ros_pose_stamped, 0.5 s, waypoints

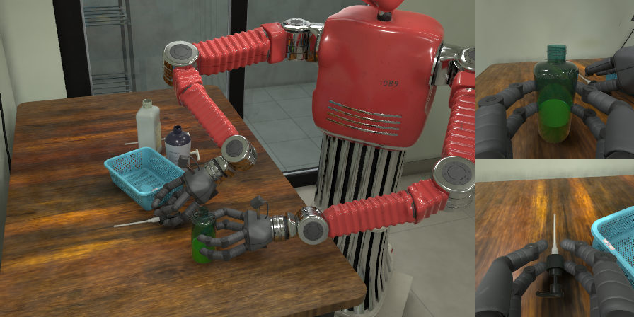R 623 -341 42, 57 -58 -58, -72 -69 -1, 17, tips 18 -16 147, 18 16 147, -18 20 148, -18 -20 148. L 668 -195 62, 47 -88 -13, -88 -47 0, 49, tips 18 33 146, 18 -32 146, -18 -32 146, -18 33 146. Camera 1435 248 784, -78 -37 -51, -45 89 3
right_pose: {position: {x: 0.6228, y: -0.3407, z: 0.0420}, orientation: {x: 0.818, y: -0.350, z: 0.421, w: 0.175}}
right_gripper: {position: 0.0167}
right_thumb: {thumb_x: 0.0184, thumb_y: -0.0163, thumb_z: 0.1467}
right_index: {index_x: 0.0184, index_y: 0.0164, index_z: 0.1466}
right_middle: {middle_x: -0.0184, middle_y: 0.0203, middle_z: 0.1479}
right_ring: {ring_x: -0.0184, ring_y: -0.0198, ring_z: 0.1479}
left_pose: {position: {x: 0.6680, y: -0.1948, z: 0.0617}, orientation: {x: 0.644, y: -0.385, z: 0.567, w: 0.341}}
left_gripper: {position: 0.0489}
left_thumb: {thumb_x: 0.0184, thumb_y: 0.0326, thumb_z: 0.1460}
left_index: {index_x: 0.0184, index_y: -0.0323, index_z: 0.1461}
left_middle: {middle_x: -0.0184, middle_y: -0.0320, middle_z: 0.1459}
left_ring: {ring_x: -0.0184, ring_y: 0.0328, ring_z: 0.1459}

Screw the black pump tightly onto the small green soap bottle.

right_pose: {position: {x: 0.6292, y: -0.3261, z: 0.1278}, orientation: {x: 0.826, y: -0.444, z: 0.330, w: 0.110}}
right_gripper: {position: 0.0169}
right_thumb: {thumb_x: 0.0184, thumb_y: -0.0168, thumb_z: 0.1470}
right_index: {index_x: 0.0184, index_y: 0.0166, index_z: 0.1469}
right_middle: {middle_x: -0.0184, middle_y: 0.0081, middle_z: 0.1438}
right_ring: {ring_x: -0.0184, ring_y: -0.0077, ring_z: 0.1438}
left_pose: {position: {x: 0.6678, y: -0.1940, z: 0.0622}, orientation: {x: 0.642, y: -0.384, z: 0.570, w: 0.340}}
left_gripper: {position: 0.0339}
left_thumb: {thumb_x: 0.0184, thumb_y: 0.0162, thumb_z: 0.1419}
left_index: {index_x: 0.0184, index_y: -0.0069, index_z: 0.1387}
left_middle: {middle_x: -0.0184, middle_y: -0.0075, middle_z: 0.1383}
left_ring: {ring_x: -0.0184, ring_y: 0.0078, ring_z: 0.1386}
